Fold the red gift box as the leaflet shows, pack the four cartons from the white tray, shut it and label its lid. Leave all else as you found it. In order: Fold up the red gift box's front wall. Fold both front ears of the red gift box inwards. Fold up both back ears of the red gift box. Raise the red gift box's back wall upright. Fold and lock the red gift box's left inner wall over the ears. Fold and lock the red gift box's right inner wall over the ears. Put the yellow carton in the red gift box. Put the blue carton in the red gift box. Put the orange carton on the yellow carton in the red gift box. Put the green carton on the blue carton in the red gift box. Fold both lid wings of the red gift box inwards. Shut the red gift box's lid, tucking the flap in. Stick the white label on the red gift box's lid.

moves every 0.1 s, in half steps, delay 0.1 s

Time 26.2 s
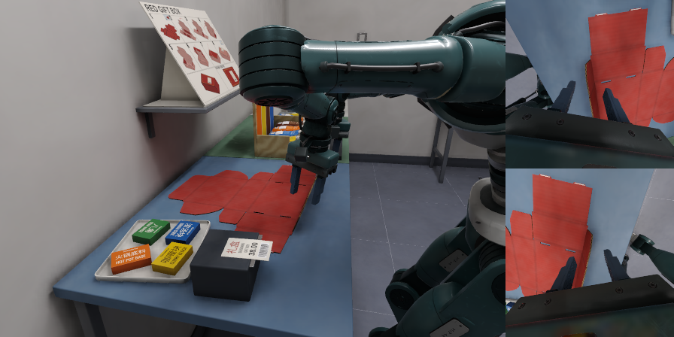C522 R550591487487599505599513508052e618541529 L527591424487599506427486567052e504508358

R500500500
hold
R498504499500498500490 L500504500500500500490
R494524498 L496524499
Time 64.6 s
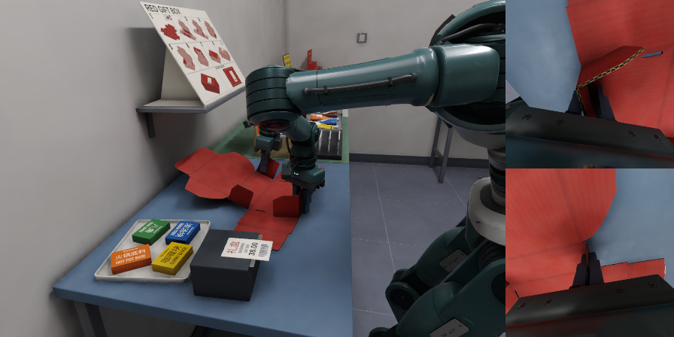C522 R502602499484598506538500593003e584534506 L528611444499600502433498575020e505522381

hold
hold
R499500509503500502500
R503496507505500506500
R509492504508500513500
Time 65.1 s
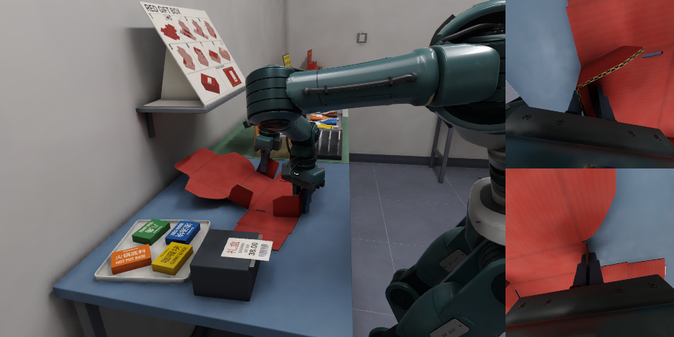C522 R502602499484598506538501593002e584534506 L528611444499600502433498575020e505522381

R518488498509500518500e538486550
R526488494511498522500
R532490485511498522500
R536494479510496524500 L497524493496498499505
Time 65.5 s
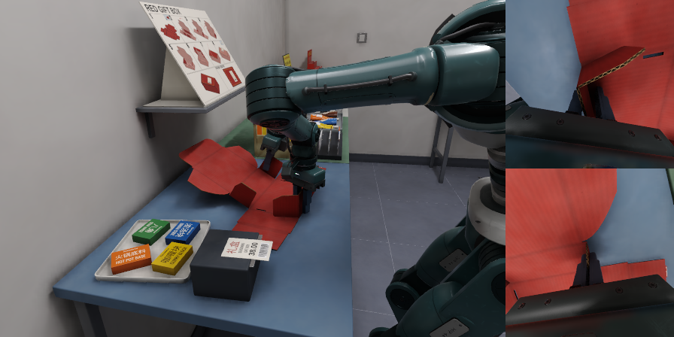C522 R506600499470595513539500592002e592532515 L528611444499600502434498575020e505521381

R538502473509494523500 L496524495
R538510470509494523500
R536516469507494522500 L493524495498498499505
R534524468506492516500
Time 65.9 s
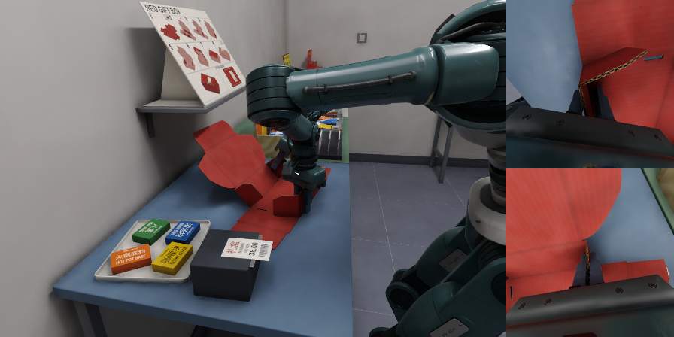C522 R512599498452585522541499591003e601534523 L529611444500600501434499575019e505521381

R525526471501492506500
hold
hold
hold
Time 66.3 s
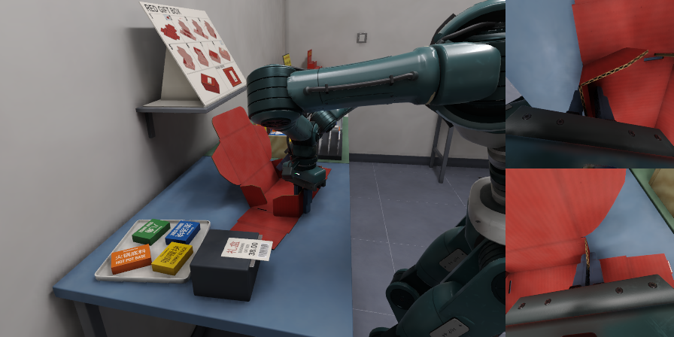C522 R516600497442577526541500591003e606537525 L529611444500600501434499575018e505522381

hold
hold
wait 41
R513526477498494496500
R521530473e504508501
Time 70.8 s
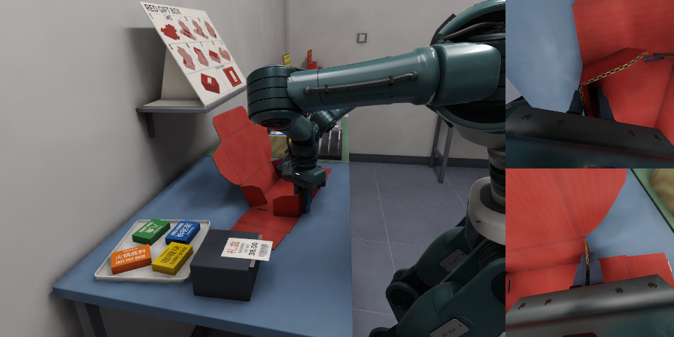C522 R516600496443578526541500591002e606537525 L529611444500600501434499575018e505522381

R526534469498492496500e507512500
R526536469498492496500e507512500
R526538469498492496500
R525536471499492494500
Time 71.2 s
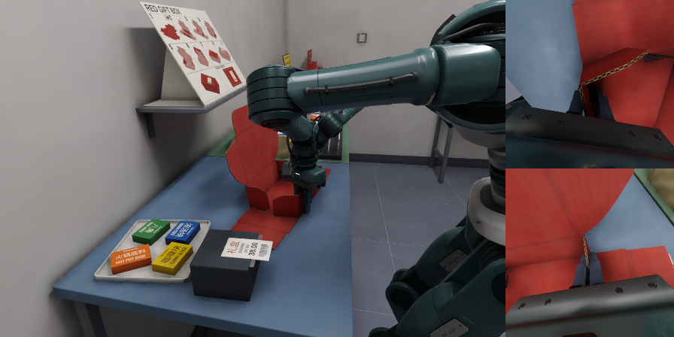C522 R520602495439575527541500591003e608539525 L529611444500600501434499575018e505522381

R518532474
hold
hold
hold
hold
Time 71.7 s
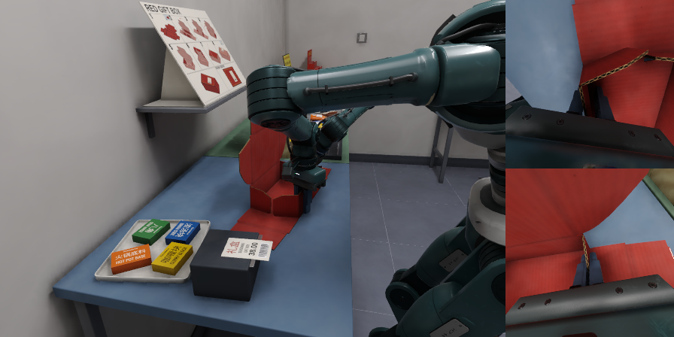C522 R522604494439574528540499592002e609540525 L529611444500600501434499575018e505522381

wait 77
R503514495496494492504 L499514502497500501504
R503510509 L505508511
R508508520 L510506521
R514508529 L514508529500502500504e507502532
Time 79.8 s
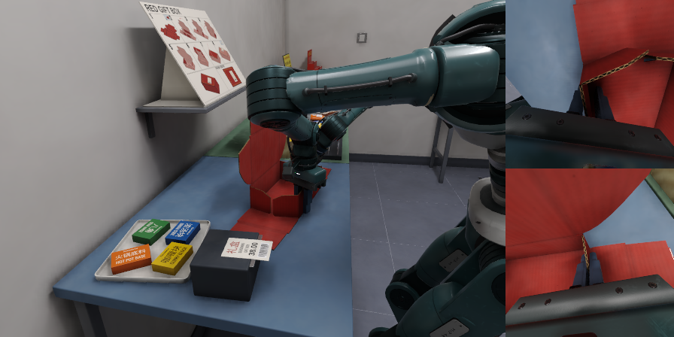C522 R522604494440576525538499592002e610540526 L529610444499600500433499574013e505522382

R516508533 L516508530
R516508533 L517508528499502497504
R514508526 L516516523499502497500
R510508521 L513522516
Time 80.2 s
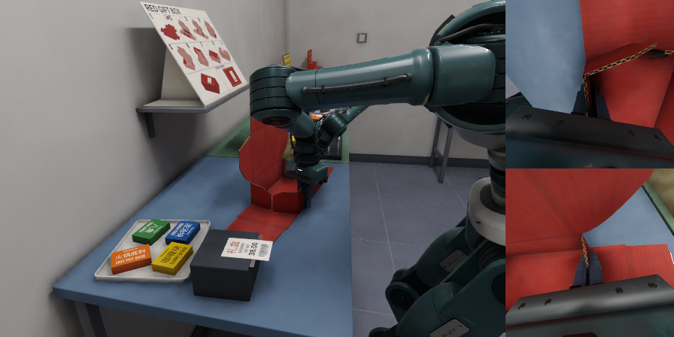C522 R524604499440576524537500593002e615538529 L531611450499600501433499574010e507522388

R505508513 L510524510
hold
hold
hold
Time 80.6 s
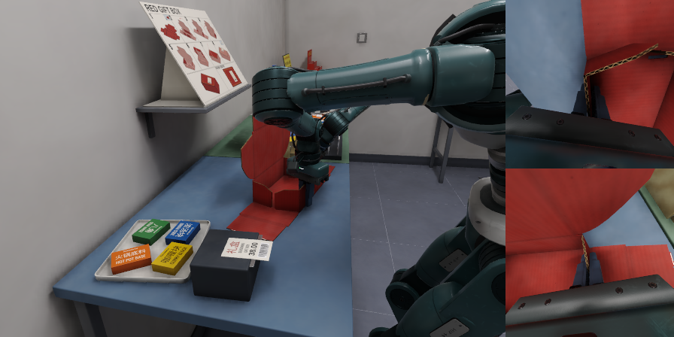C522 R526604502440576524537500593002e616538530 L532611453499600501433499574009e507523390

R500520500499514497505
R499530497498526496500e475520480
R502542497498520496500e479522481
R506550499e489518488 L506522502497504498510
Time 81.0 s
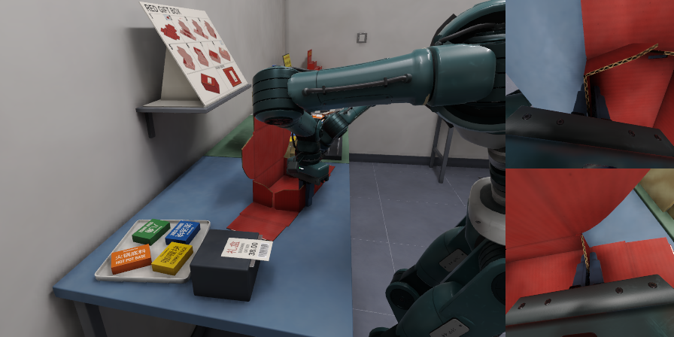C522 R525605501443576530547500588003e614539528 L532611453499600501433498574009e507523390

R506550502e495520489 L506512502497504498507
R504548501 L503498502
L501468506
L501434503
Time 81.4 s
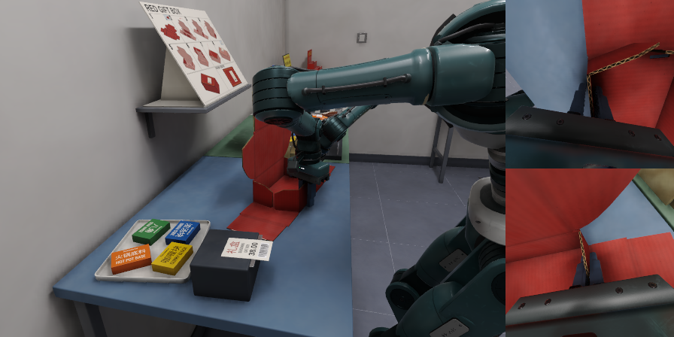C522 R525608501444577530548500588003e613541527 L533610452500600500433500575017e507523390

L492406494e488440475
Re503516495 L479402481500498500500e488436460
L455428462500492500500e485452434
L430462443501488498500e488474419
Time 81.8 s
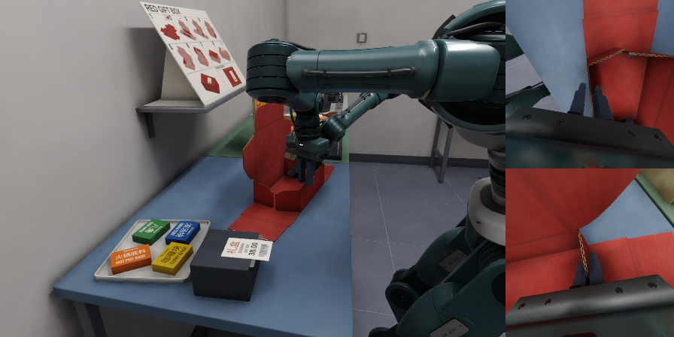C522 R525608501445578530547500588003e613541527 L531591450500600500433499574016e505513385

L416488431503482499500
L413502429503478499500
L413508429500476500500
L415516430500478500496
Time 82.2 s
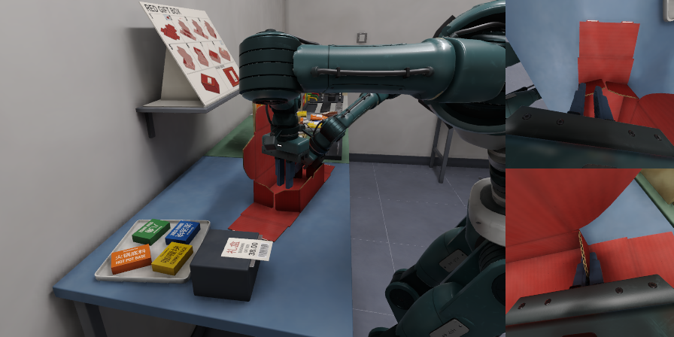C522 R525608501445578530547500588003e613541527 L514588435500600503423498564016e503509366

L418530432501478498500e509508431
L423548435503478499500e508516445
L433562442502478501500e508522460
L443570449500478500500
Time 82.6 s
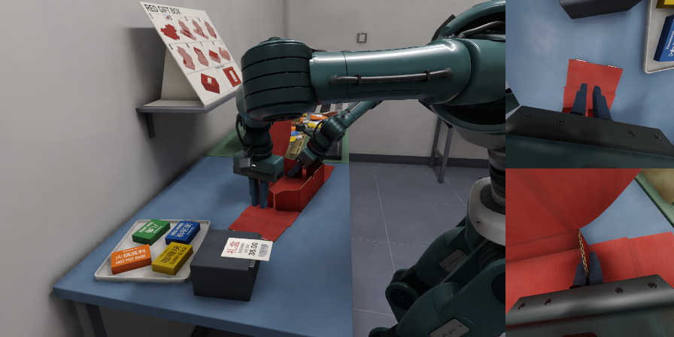C522 R525608501445578530547500588002e613541527 L498595421500600504414498551012e505512351

L457558463500484500500
L473540476500490500500
L485520490
L494508498500498500500
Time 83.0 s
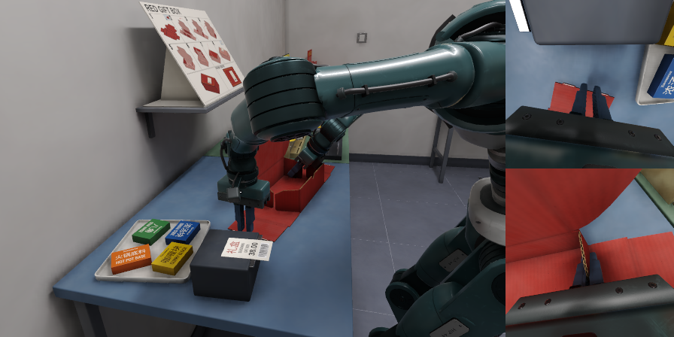C522 R525608501445578530547500588002e613541527 L490606414500600504409498542012e506517347

hold
hold
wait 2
L497502505
hold
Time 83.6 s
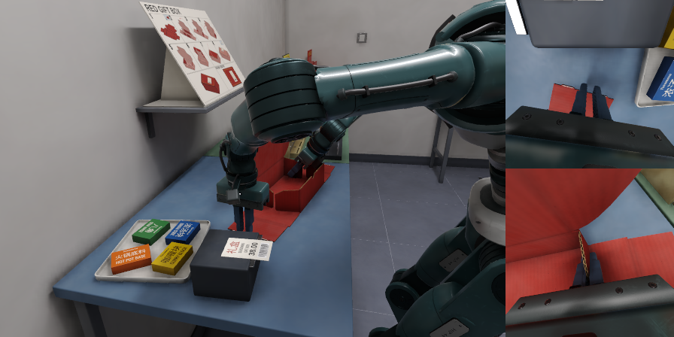C522 R525608501445578530547500588002e613541527 L490606414499600505409497541012e506517346

hold
hold
R508534503502504501490 L503520499
L505536496500498500500
L504540498
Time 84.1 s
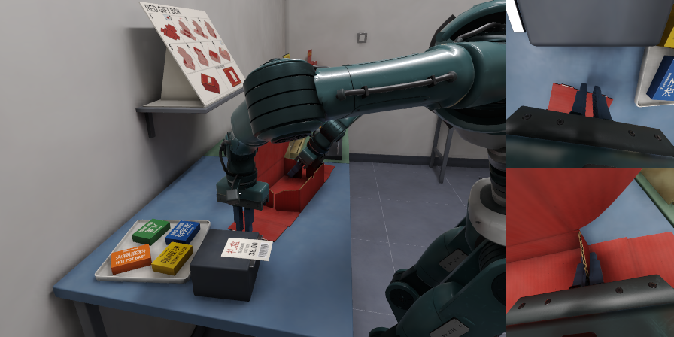C522 R525608501445578530547500588002e613541527 L490607414499600505409497541012e506517347

L501530503
L503516509
L509516518
L512516525
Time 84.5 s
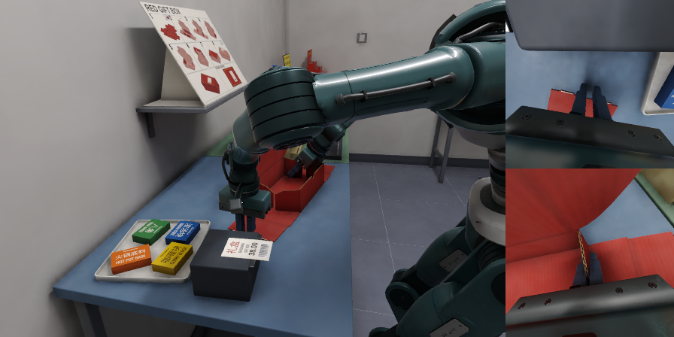C522 R525608501445578530547500588002e612541527 L490611413499600504409497540012e506520348

L516514530
L514510529
L510506521
L508500517506500495500
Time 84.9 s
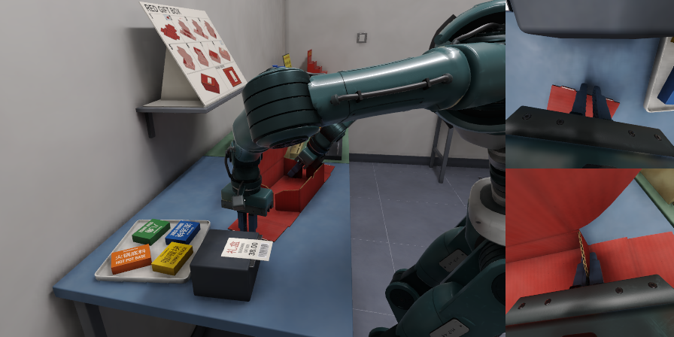C522 R525608501445578530547500588002e613541527 L492611415498600502409498541012e505520350

L508494517506500487500e498496506
L509490518502502472500
L509486518500504457500
R506534502502502501500 L511484522510510454500
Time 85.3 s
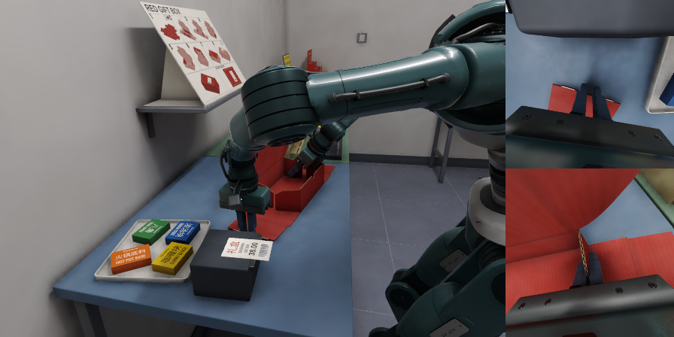C522 R525608501445578530548500588002e613541527 L492610415507600502409506541012e505519351

L512482525521516459500
L512478528535524470500
L515478535547526481500
L521492544560514490500
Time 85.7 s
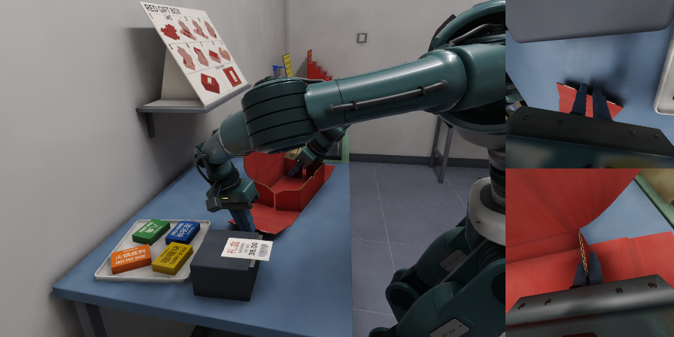C522 R526608501445578530548500588002e613541527 L492606417533594509418524552012e505523352

L525512551565500494500
L525522551561494496500
L526520554553496497500
L527520545531500497500
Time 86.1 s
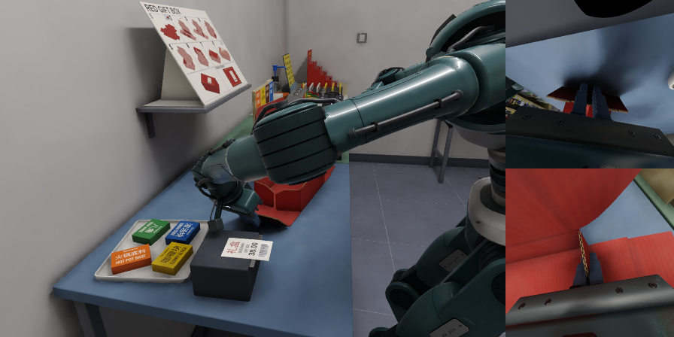C522 R526608501445578530548500588002e613541527 L496606424538581546421502561011e510530341

hold
hold
L500488507519522515504e502498494
L503478509538544536518e507502483
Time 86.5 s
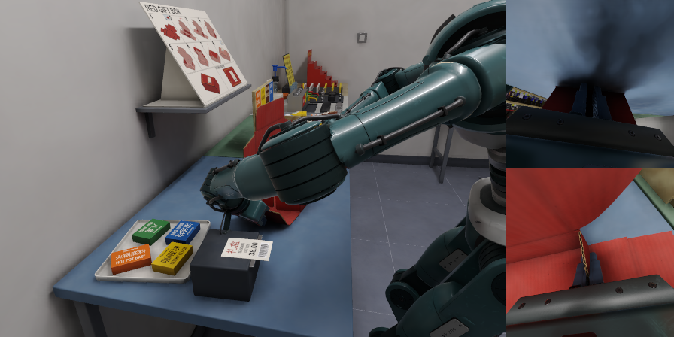C522 R526608501445578530548500588002e613541527 L499608430538573556420495560012e511534341

L508472513552558552500
L509472518558560564526
L511480522561558571500
L514488526560554575524
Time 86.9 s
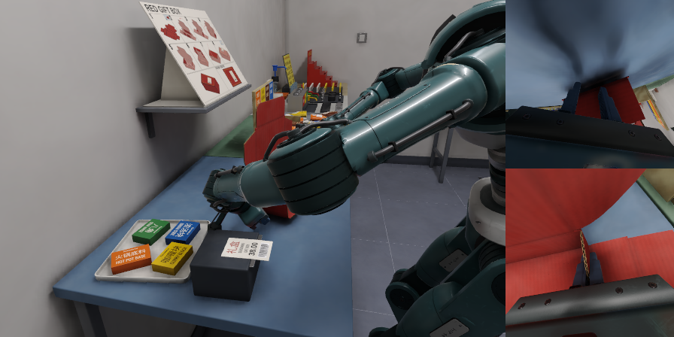C522 R526608501445579529549502587003e613540527 L500604431536566566455450574038e514536335

L512492540555554579500
L511496548546550575500e509530508
L510494546528532548497
L510490531507512522494
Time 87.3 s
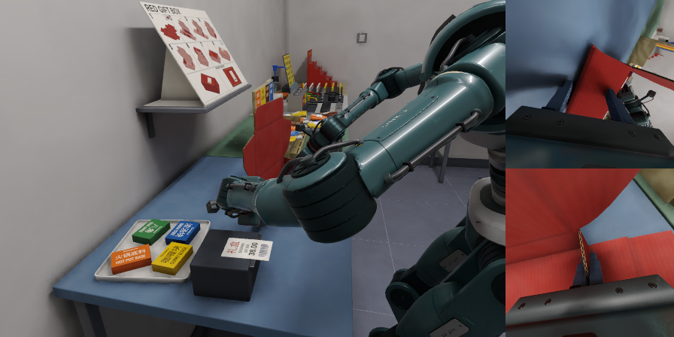C522 R526608501446578531549500587002e612541527 L503601438530555578518417552062e517542333

L513480533492502509500
L521470544485502507497
L527466552485502507500
L531470557488500507496
